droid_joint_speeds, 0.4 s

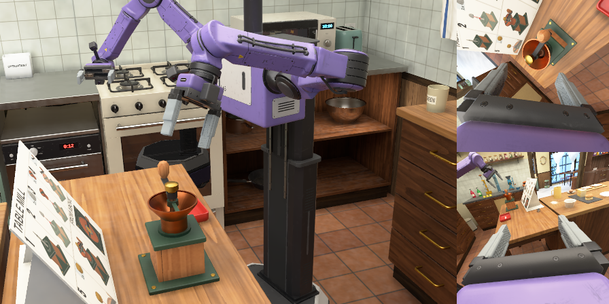R joints 152 27 -38 105 113 -118 74, 467 -368 242, 48 88 -7, 88 -48 1, 94. L joints 146 73 52 97 55 98 -91, 555 469 289, 47 21 -86, -86 -10 -50, 94. Torso joints 765. Base. Camera 1028 1375 650, -50 -79 -36, -84 54 -2

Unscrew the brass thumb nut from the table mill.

[0.00, 0.00, 0.00, 0.00, 0.00, 0.00, 0.00, 0.00, -0.07, -0.07, 0.00, -0.15, 0.15, -0.02, -0.18, 0.43, 0.000, 0.000, 0.000, -0.002]
